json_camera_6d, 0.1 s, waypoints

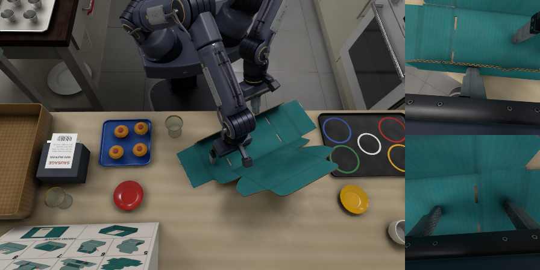R 87 62 920, -4 42 91, -89 39 -22, 109. L 183 -86 938, 16 70 70, -88 41 -22, 0. Base. Camera 875, 5 -41 -91
{"right": {"position": [0.087, 0.062, 0.920], "rotation": [0.451, 0.820, -0.354, -0.892, 0.395, -0.222], "gripper": 0.109}, "left": {"position": [0.183, -0.086, 0.938], "rotation": [0.440, 0.581, -0.684, -0.885, 0.412, -0.218], "gripper": 0.000}, "base": [0.000, 0.000, 0.000]}

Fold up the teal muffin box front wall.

{"right": {"position": [0.085, 0.065, 0.928], "rotation": [0.460, 0.817, -0.348, -0.887, 0.402, -0.230], "gripper": 0.110}, "left": {"position": [0.194, -0.063, 0.936], "rotation": [0.457, 0.675, -0.579, -0.886, 0.405, -0.227], "gripper": 0.000}, "base": [0.000, 0.000, 0.000]}
